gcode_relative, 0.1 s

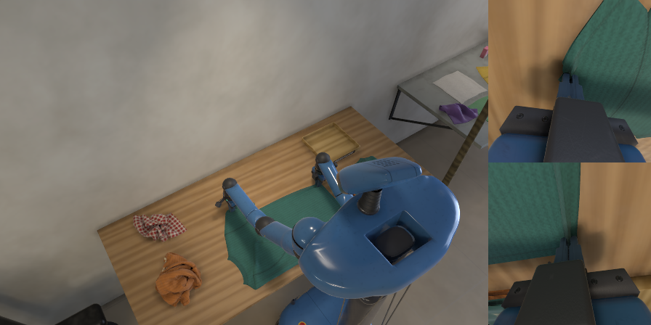R 556 -275 815, 0 0 -100, 100 0 0, 6. L 681 232 815, 1 0 -100, -100 0 -1, 3. Base. Camera -470 795 2741, 56 -32 -77, -53 -85 -3

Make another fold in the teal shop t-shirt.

T1 G91 G1 X-0.4 Y-0.4 Z0.1 A0.0 B0.0 C0.0 S7.1
T2 G91 G1 X0.0 Y0.0 Z0.0 A0.0 B0.0 C0.0 S1.2
